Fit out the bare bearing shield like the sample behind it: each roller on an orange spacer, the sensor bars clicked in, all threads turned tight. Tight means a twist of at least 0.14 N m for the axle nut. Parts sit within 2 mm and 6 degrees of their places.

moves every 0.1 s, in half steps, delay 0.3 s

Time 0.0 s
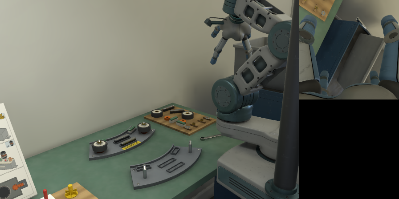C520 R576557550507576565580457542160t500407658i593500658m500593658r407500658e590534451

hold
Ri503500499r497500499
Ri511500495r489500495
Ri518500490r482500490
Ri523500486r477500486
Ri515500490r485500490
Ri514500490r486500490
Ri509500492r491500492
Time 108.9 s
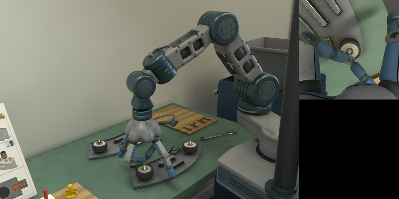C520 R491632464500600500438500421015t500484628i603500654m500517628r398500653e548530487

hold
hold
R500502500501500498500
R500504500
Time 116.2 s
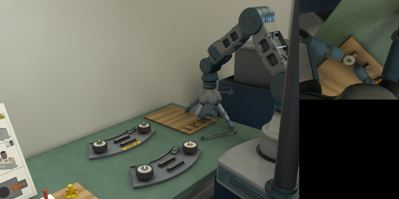C520 R560644577498600503427501431033t500474627i624500638m500526627r376500638e593530533

Rt500505500m500495500
Rt500505500m500495500
Rt500505500m500495500
Rt500505500m500495500
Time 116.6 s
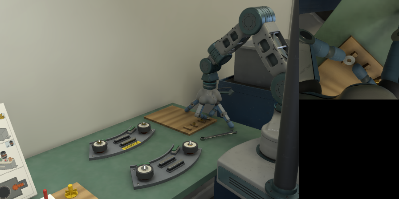C520 R560644577498600503427501431023t500479627i624500638m500521627r376500638e593530533

Rt500503500m500498500
Rt500501498m500498497r501500501
Rt500501497i496500503m500496495r505500505
R500490500i493500506r507500506
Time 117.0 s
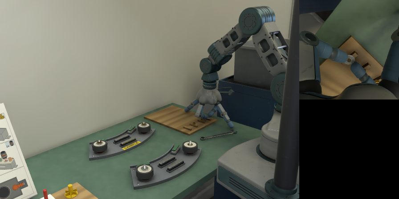C520 R560644577498600503427501431015t500484628i624500638m500517629r376500638e593530533

R500468500t500503498m500495497
R497438496i493500505m500496498r507500505
R496408491498500499500i493500505r507500505
R490398472510502503500i493500505r507500505
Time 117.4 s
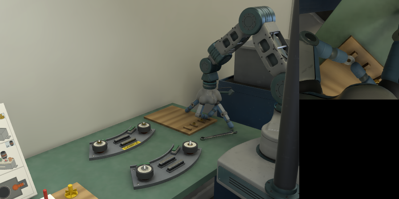C520 R560643577498600503427501431015t500483627i619500642m500517627r381500642e594529531

R482406449533504511500i493500505m500495496r507500505
R477424426542504519500i493500505r507500505
R473440415533506518500i493500504r507500504
R467456407516506513500
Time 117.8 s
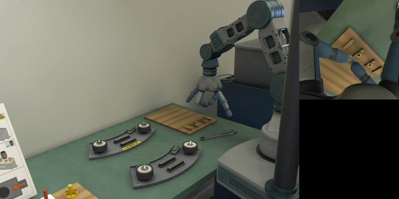C520 R559624573496600509427503432015t500484628i612500648m500517628r389500648e602520516

R459468396501506510500
R455478387492506510500i498500501r502500501
R455490382489506508500
R456502380489506508500e503500499
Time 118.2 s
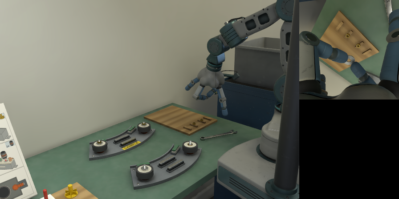C520 R552612555486594529423508437015t500484628i604500653m500517628r396500653e615516501

R453512381488506509500
R458524386485506506500
R457536395479506500500
R462544411476506489500
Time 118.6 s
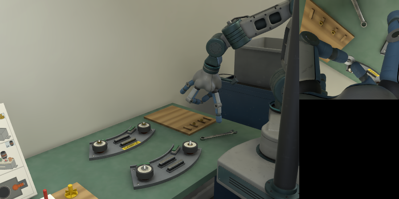C520 R543611531481595525420499440015t500484628i603500653m500517628r397500653e617516500

R471544432473504478500
R477550451474502472500
R480560462479502475500
R486560472486502483500
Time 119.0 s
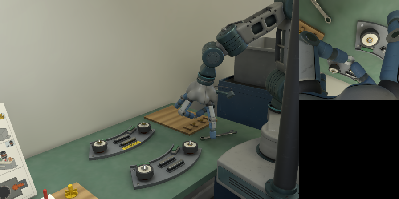C520 R535618510484598513417494445015t500484628i603500653m500517628r398500653e604516502

R492548485493500492500
R498530495t500502499m500494495
hold
hold
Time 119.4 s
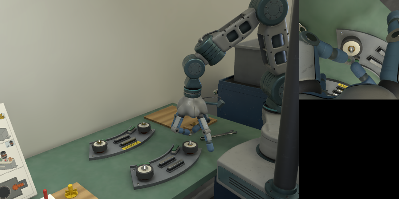C520 R531630502500600501415500447015t500484628i603500653m500517628r398500653e587519503

hold
R500502500
R500504500
R500506500
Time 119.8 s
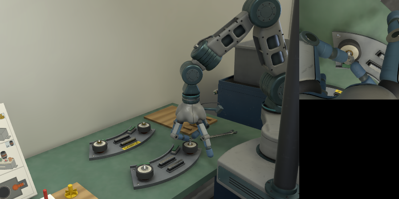C520 R531632502500600500416500446015t500483629i603500653m500517628r398500653e586520503

R500508500
R500510500
R500512500
R499512502
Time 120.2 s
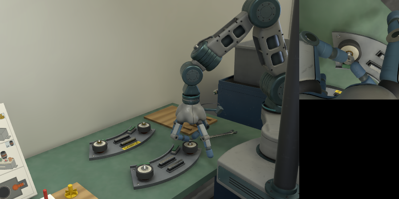C520 R531633502500600500416500446015t500483629i603500653m500517628r398500653e585520503

R499510502
R499510502
R499512502
hold
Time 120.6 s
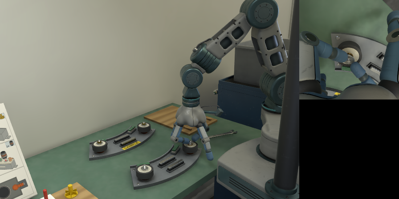C520 R531636502500600500416500446015t500483629i603500653m500517627r398500653e583521503

R500504500
Rt500503498m500496497
hold
hold
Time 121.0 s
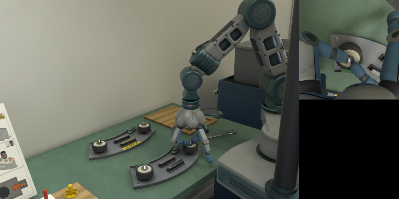C520 R531638502500600500416500446014t500483628i603500653m500516627r398500653e582521503

Rt500501499m500498499
R500500500t500499500m500499500
Rt500498500m500502500
Rt500495500m500505500
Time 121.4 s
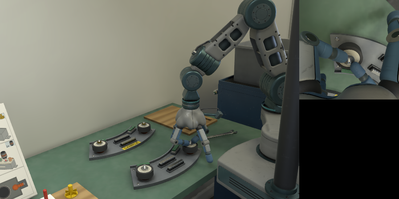C520 R531638502500600500416500446014t500483628i603500653m500516627r398500653e582521503

Rt500491500i506500496m500510500r494500496
Ri513500492m500508500r487500492
Ri514500490r483500489
Ri512500491r486500490
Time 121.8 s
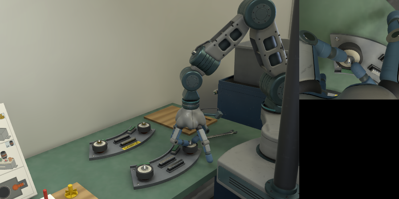C520 R531638502500600500416500446023t500478628i603500653m500521627r397500653e582521503

R502488501i510500492r490500492
R502468501i506500496
R501442503501500503500t500500499i504500497r497500497
R502420505504500509500i503500498r498500498
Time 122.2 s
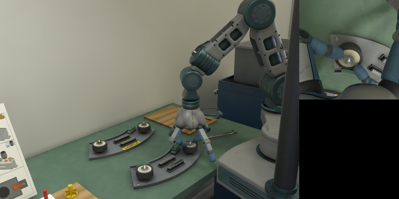C520 R531637502500600500416500446033t500474628i619500642m500526627r380500642e583521503

R504418514509500516500
R508434523517498523500
R509446542521496525500
R513448568524494522500
